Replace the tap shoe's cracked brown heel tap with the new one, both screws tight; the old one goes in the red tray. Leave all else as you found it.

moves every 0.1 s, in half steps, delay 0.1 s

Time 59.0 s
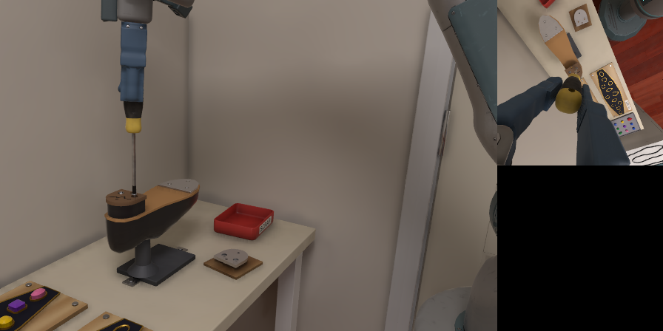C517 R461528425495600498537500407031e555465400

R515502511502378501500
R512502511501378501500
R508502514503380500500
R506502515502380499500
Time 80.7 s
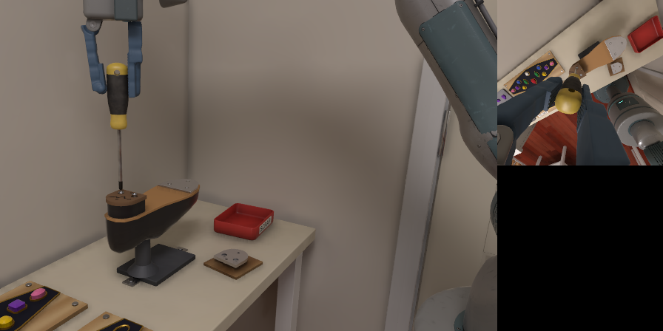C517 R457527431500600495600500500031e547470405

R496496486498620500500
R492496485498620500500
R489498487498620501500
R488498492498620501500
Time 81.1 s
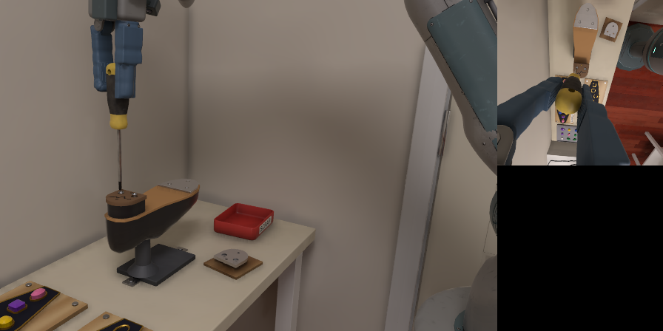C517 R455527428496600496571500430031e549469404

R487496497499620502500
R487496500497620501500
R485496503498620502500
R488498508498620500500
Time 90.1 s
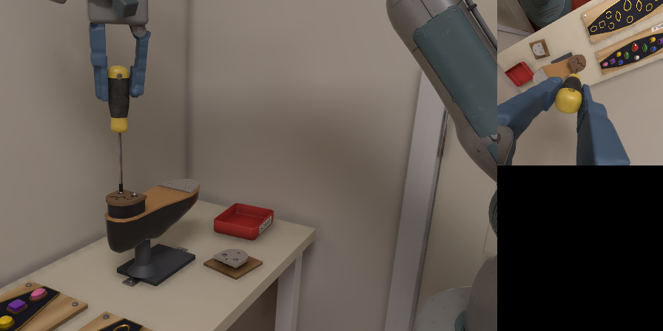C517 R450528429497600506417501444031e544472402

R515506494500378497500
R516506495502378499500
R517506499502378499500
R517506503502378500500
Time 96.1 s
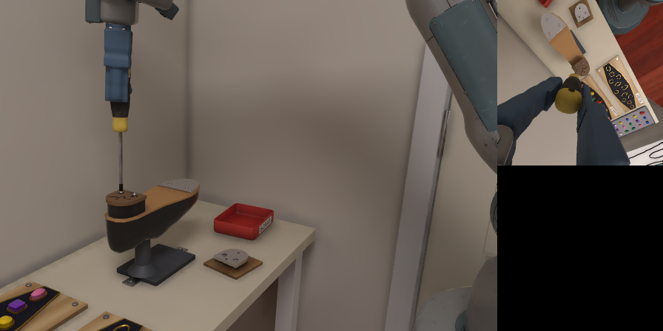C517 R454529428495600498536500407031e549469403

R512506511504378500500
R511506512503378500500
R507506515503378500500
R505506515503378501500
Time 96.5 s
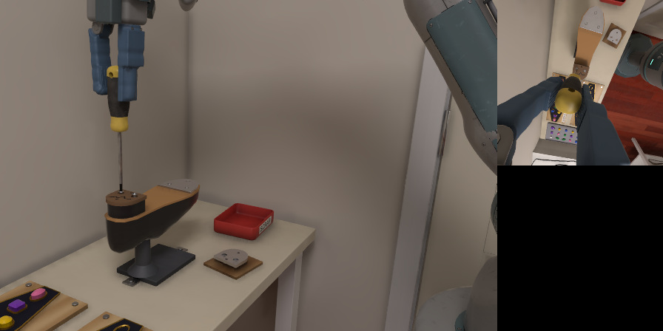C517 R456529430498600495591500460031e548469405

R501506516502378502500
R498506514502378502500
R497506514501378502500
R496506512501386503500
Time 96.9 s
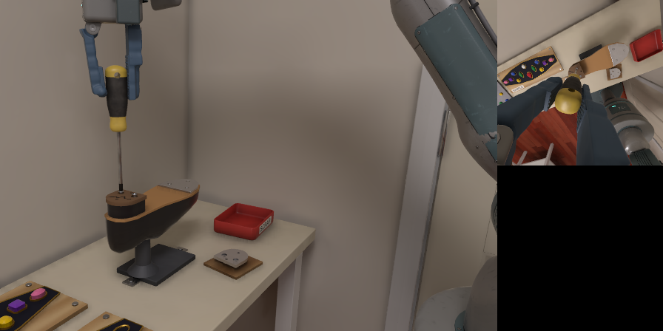C517 R457528433503600495589499546031e545472407

R498506506502428501500
R500506503501472502500
hold
hold
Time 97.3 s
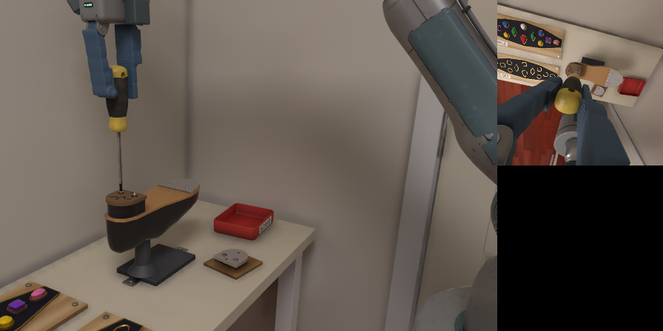C517 R456528435504600497552500585031e543474407

R502496499500502500500
R503490498500512500500
R510488493501550502500
R514490488501592502500
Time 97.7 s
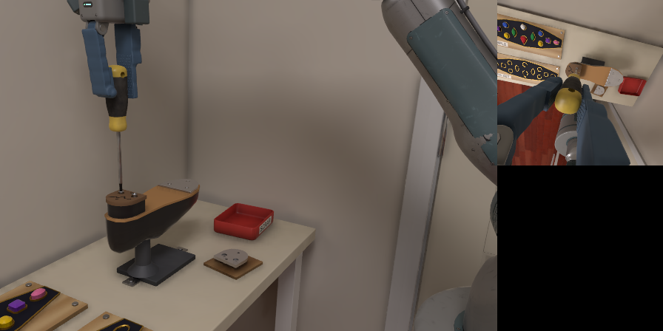C517 R456528435505600497555500583031e543474407

R514494485499612501500
R506496485497618500500
R502498484498620499500
R499498484500620498500
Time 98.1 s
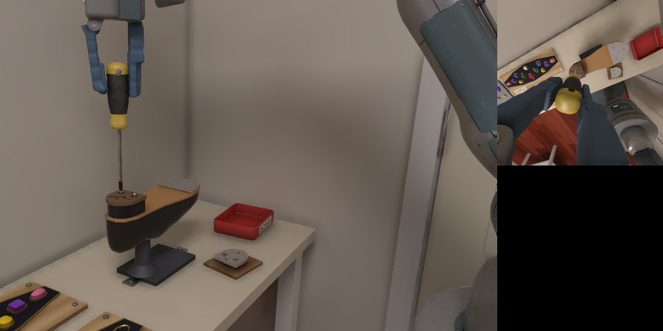C517 R457527432500600495598501522031e548470405

R495498484500620500500
R492498486498620501500
R490496490498620501500
R486496493498620501500
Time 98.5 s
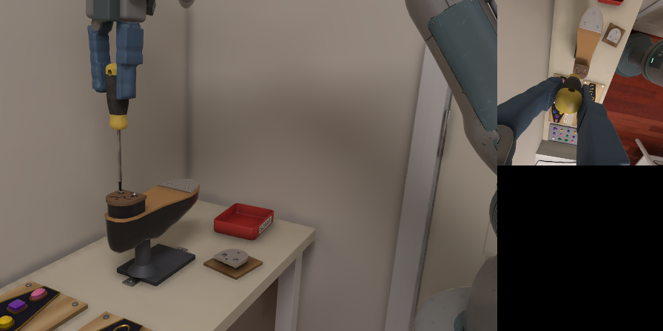C517 R456528428497600497578501438031e549468403

R485496497497620500500
R487496499497620501500
R487498504498620502500
R488498508500620502500
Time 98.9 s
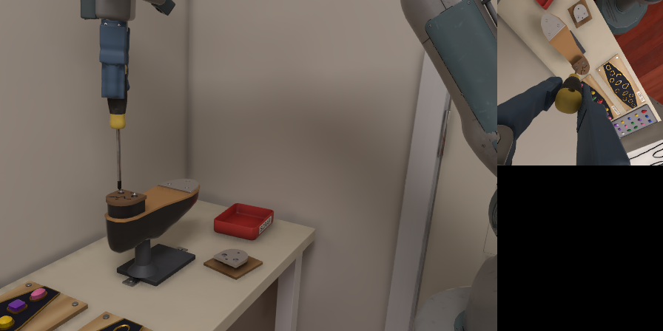C517 R452527428495600501490501401031e546470402

R491498513500620502500
R492496515499620503500
R497496515498620501500
R499496517499622502500
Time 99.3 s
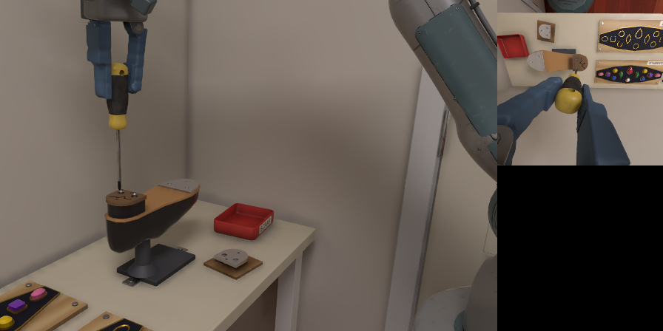C517 R449527430497600505423501436031e543473403

R503498517499622502500
R507498516500620502500
R512498514500620500500
R513496512500612500500
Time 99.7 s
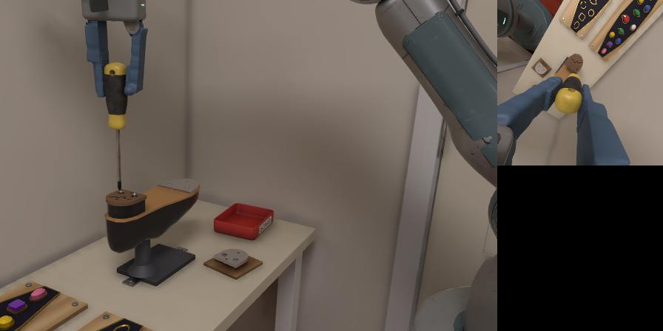C517 R449527433501600505402500521031e540476405

R510500506502570499500
R507504502503526500500
R504508499
R501508499500492500500
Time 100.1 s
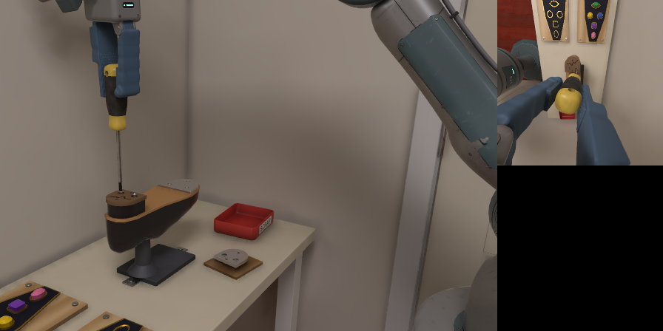C517 R451528434504600504427500568031e539477406

R497508494500450500500
R495508488500404500500
R496506483500382500500
R499506483500378500500
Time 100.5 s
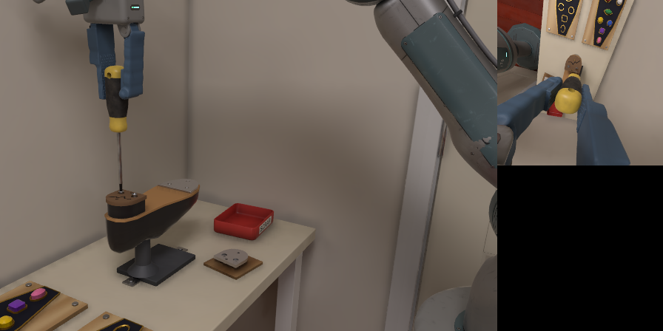C517 R450528433503600506408500539031e539476405

R502506486500378498500
R507506486498378498500
R510506488499378498500
R512506490501378498500
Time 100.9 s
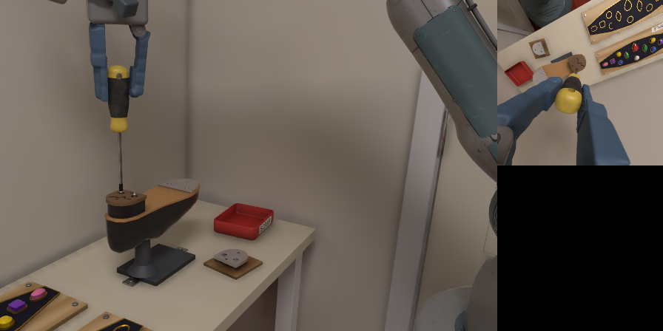C517 R450528430498600506412501453031e543472403

R514506493501378498500
R516506495502378499500
R517506499502378499500
R517506503502378500500
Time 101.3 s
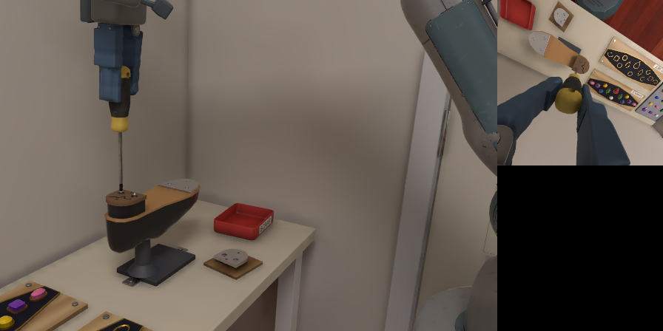C517 R452528428495600502482501402031e548469402

R516506506502378498500
R515506508502378499500
R512506511504378500500
R512506513504378501500
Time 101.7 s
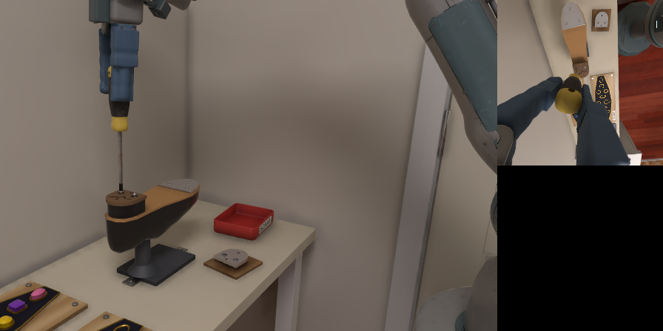C517 R455528429496600496565500424031e549469404

R506506515503378500500
R503506516503378501500
R499506516502378502500
R497506516502378502500
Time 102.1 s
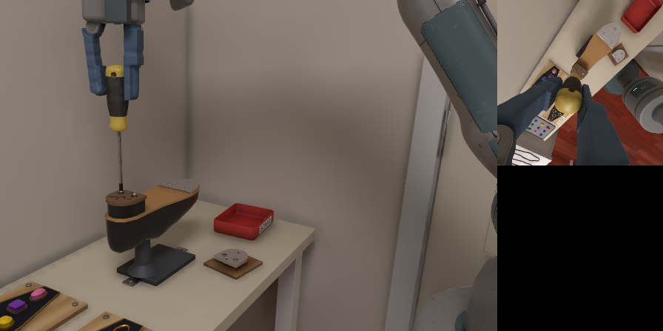C517 R457528431501600494600499503031e546471406

R496506514501378502500
R496506512503386504500
R498506506502428504500
R500506503501472502500
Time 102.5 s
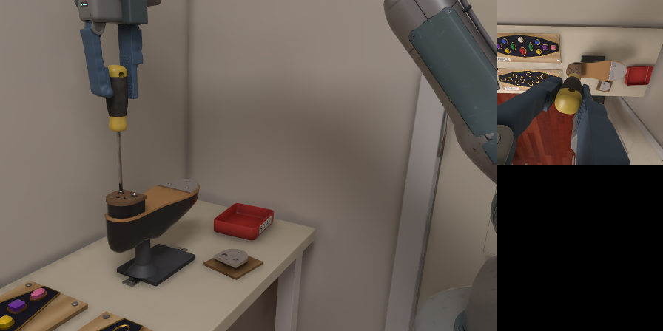C517 R456528434505600497562500579031e543473407

hold
hold
R501498502500502500500
R502490499500510500500
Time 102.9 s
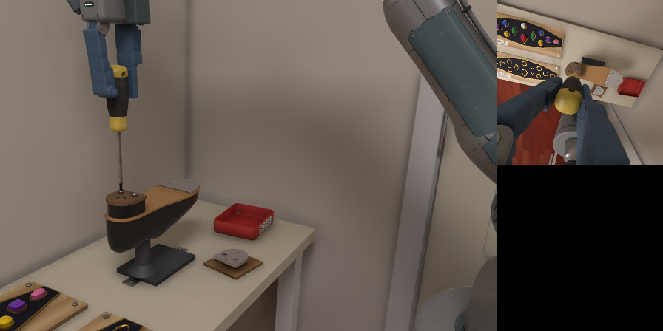C517 R456528435505600497552500586031e543474407

R507488493501546502500
R512490490502586503500
R514494486500606503500
R507498485497612500500
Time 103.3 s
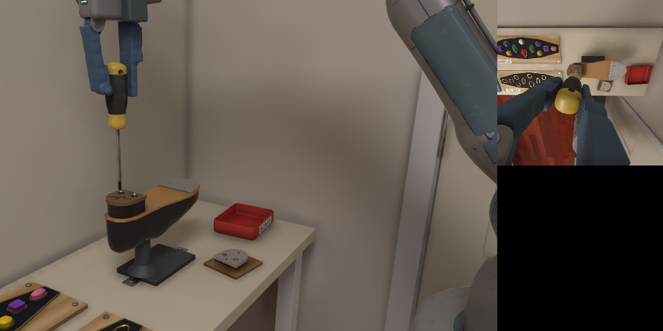C517 R456527433503600497577500564031e545472406

R503498484498612499500
R499496485498612498500
R498496486498612500500
R494498487498612500500
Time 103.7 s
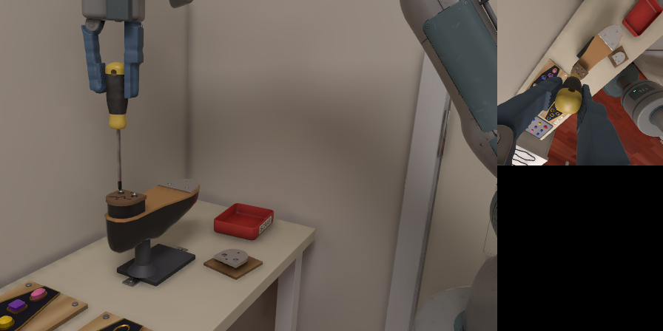C517 R457527430499600496599500486031e548469405

R493498488498612501500
R489498491498614501500
R489496495499614501500
R488496497497612501500
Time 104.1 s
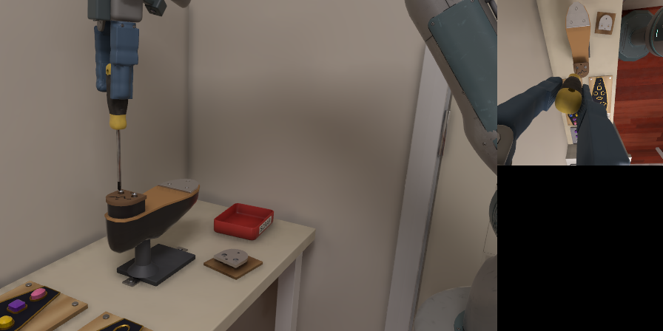C517 R454528428495600498556501417031e549469403

R487496502497612501500
R487498504500612500500
R490498508500612500500
R494498508499606502500
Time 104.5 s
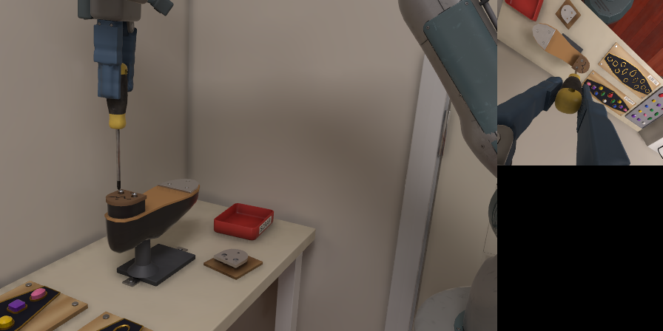C517 R451527428495600502476501403031e546470402

R499500507499566503500
R502504503500524503500
R504508502
R506512500500492500500
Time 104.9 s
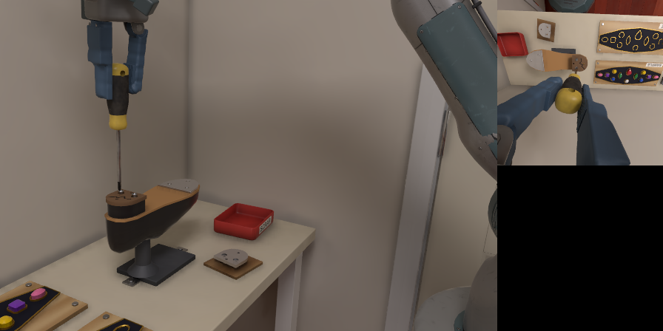C517 R450528429496600504432500427031e545471402

R509512498501452499500
R512512495500412497500
R515512497500390497500
R517512499501386497500
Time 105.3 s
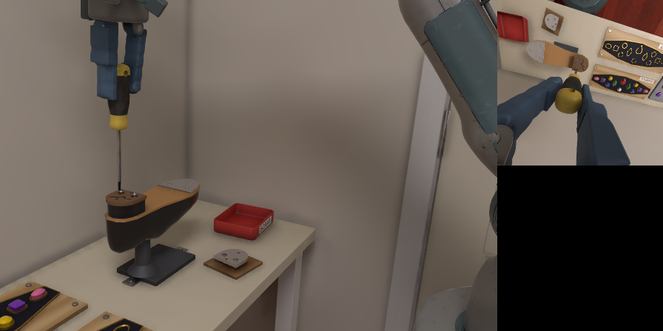C517 R451528428494600503459500409031e547470402

R519512502502386498500
R518512504502386498500
R515512507502384498500
R513512510503384497500
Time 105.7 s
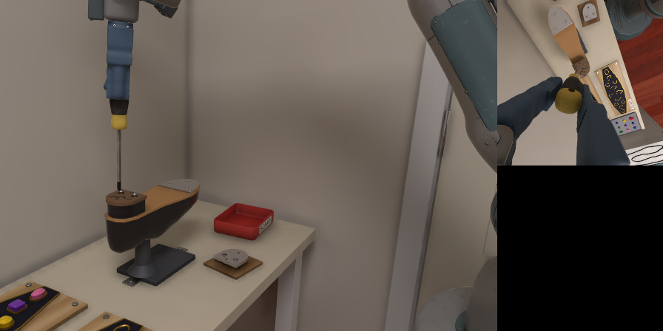C517 R454528428494600497539500408031e549468403

R511512512504386498500
R509512513506386500500
R507512515504384502500
R504512516503384501500
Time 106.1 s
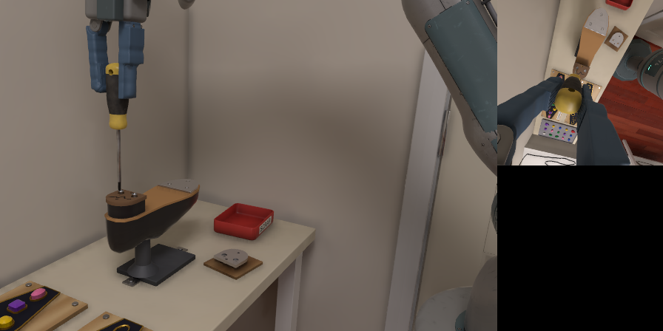C517 R456528430498600494595500468031e548470405

R498512516504386501500
R497512514504386502500
R497512512503386503500
R494512511502392501500
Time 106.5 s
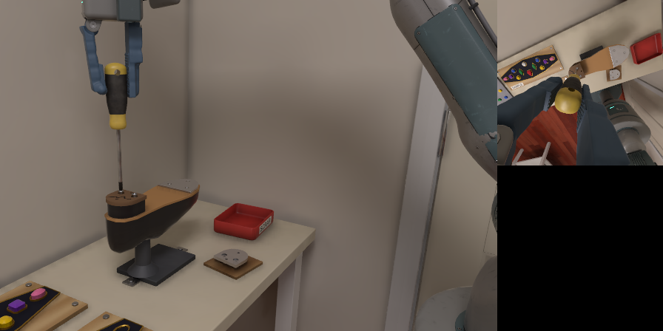C517 R456528433503600495587500549031e544473407

R497512507502430501500
hold
hold
hold
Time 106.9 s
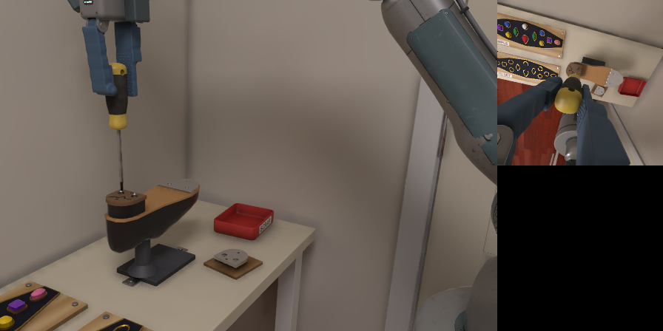C517 R456528435504600496552501585031e542474407

R504504499501502502500
R509498499502512503500
R511496495502550503500
R511496489501590502500
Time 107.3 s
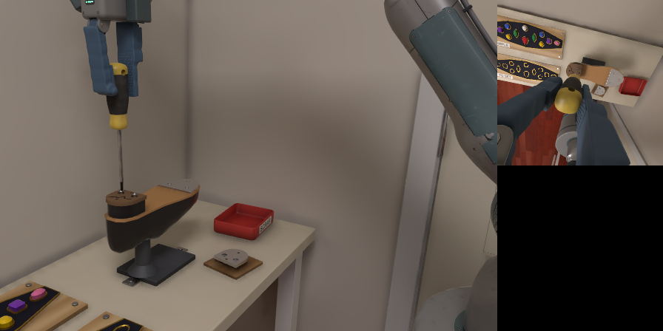C517 R456528434503600497559501581031e545472406

R510494484499610501500
R508496484500618500500
R504496484498620499500
R498496484498620500500
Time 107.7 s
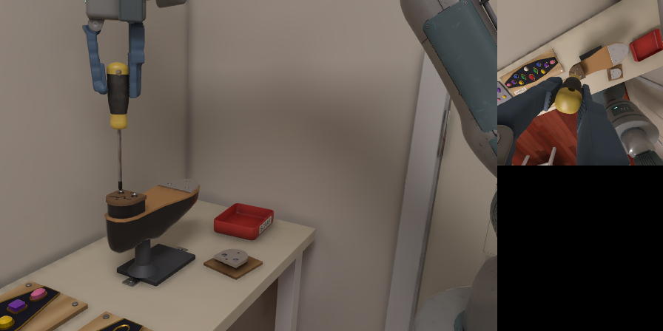C517 R457527432499600497597501522031e549469405

R496496484498620500500
R494496487499620498500
R489498490497620499500
R487500493499620501500
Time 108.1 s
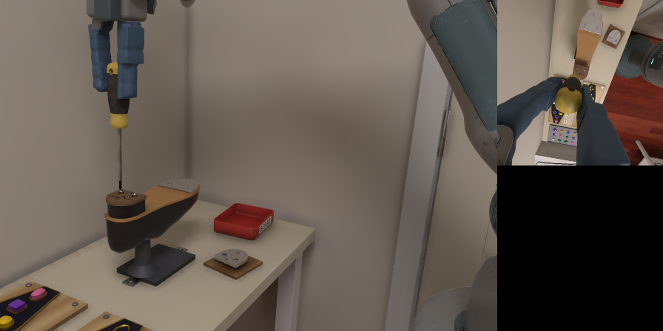C517 R456527429497600499579502438031e550468403

R488496496499620502500
R487496499499620502500
R485498504498622502500
R486498507498622500500
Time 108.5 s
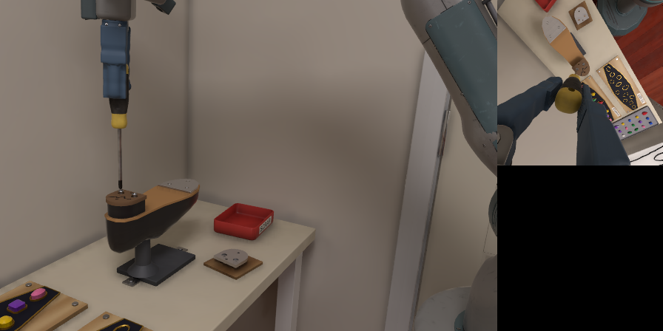C517 R453527428497600502501502400031e547470402

R491496511498620501500
R492498514500620500500
R496496514501620501500
R499498516500620503500
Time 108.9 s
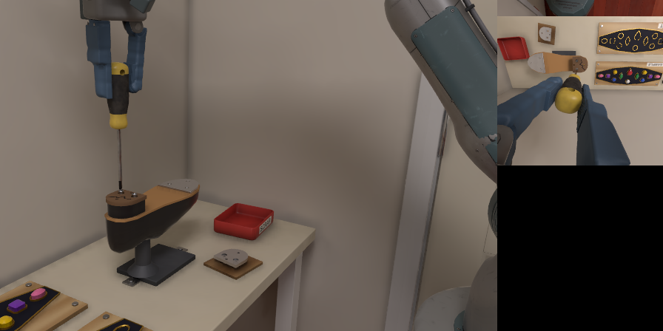C517 R450527430500600504423502437031e542474403

R504496517499620502500
R505498517500620502500
R509498514500612500500
R511496509501600502500
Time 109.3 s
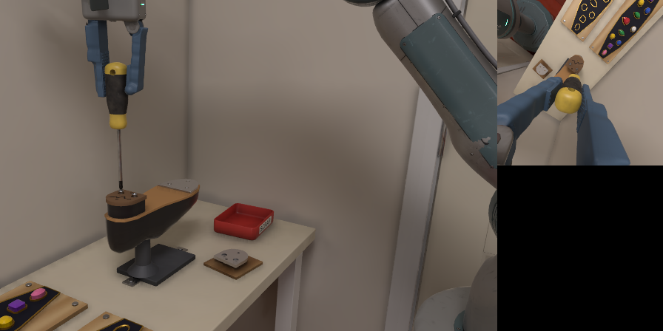C517 R449528433502600503402502521031e539476405

R510496506501568502500
R508496504502534499500
R504496502501512499500
R501498501500504500500
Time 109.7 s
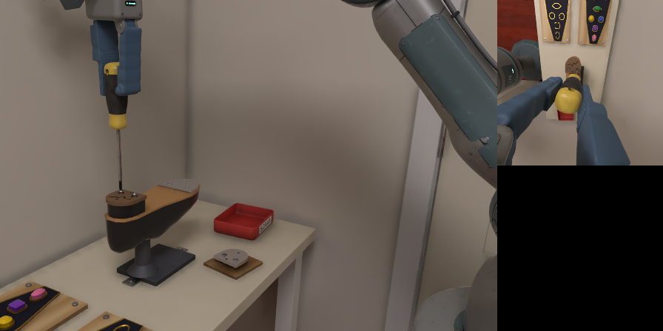C517 R451527434504600502426501567031e539477406

hold
hold
hold
R506496500500502500500
R507494499
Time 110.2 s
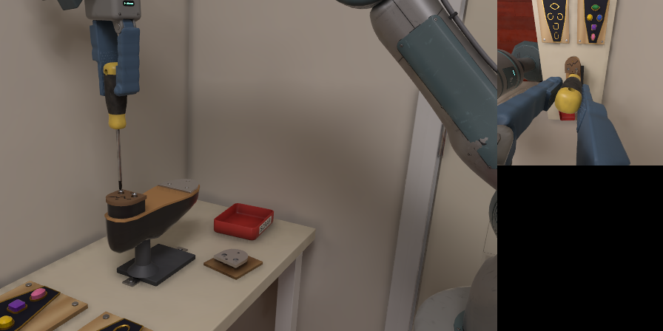C517 R450527435504600502427501568031e538477406

R507498499499500501500
R506502500
R504506501
R501506499500492500500
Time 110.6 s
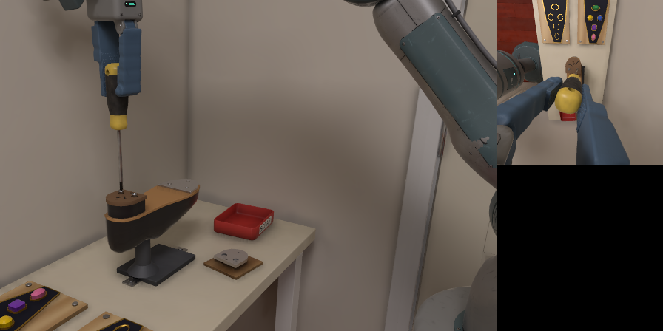C517 R451528434503600502427501569031e539476406

R499506493501450499500
R496506487501406499500
R497506485499384498500
R500506485499378498500
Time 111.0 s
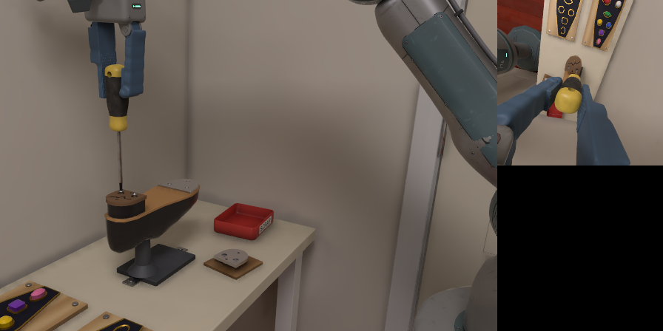C517 R450528433502600504408500540031e540475405

R503506485500378498500
R507506484500378498500
R510506486499378498500
R513506488499378497500
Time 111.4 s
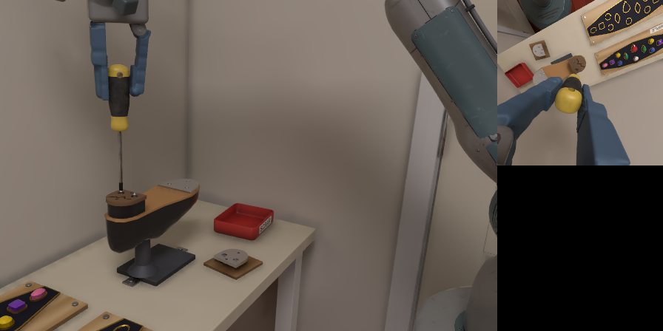C517 R450528430499600505412501453031e543473403

R516506493500378497500
R516506495500378497500
R517506498501378497500
R519506502501378498500
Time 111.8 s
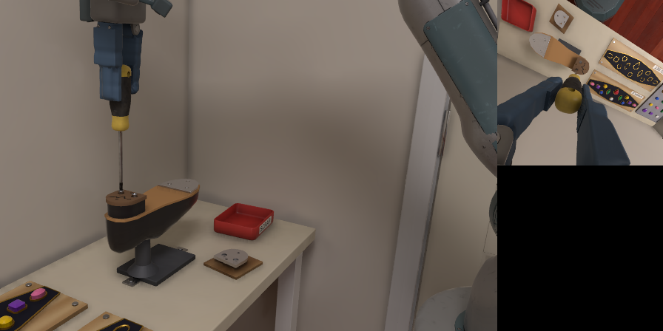C517 R453528428496600502481501402031e547470402

R518506504502378498500
R517506508502378498500
R513506510503378499500
R510504513503378500500
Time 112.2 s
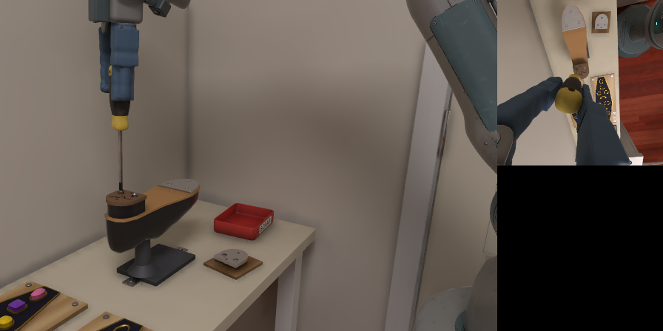C517 R456528429496600499565501424031e549469403

R507504515502378499500
R506504515502378499500
R503504514502378501500
R502504512502386502500
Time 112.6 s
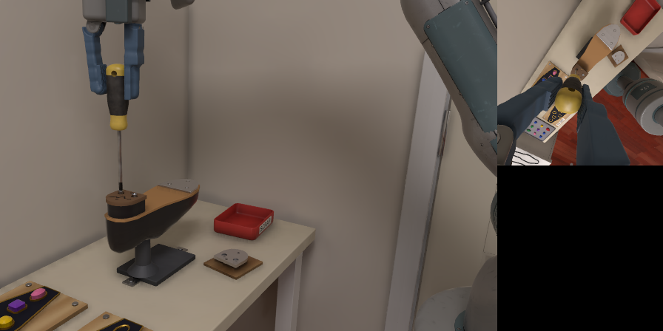C517 R457528432500600496600500503031e548470405

R500504508500428500500
R501504503500474500500
hold
hold
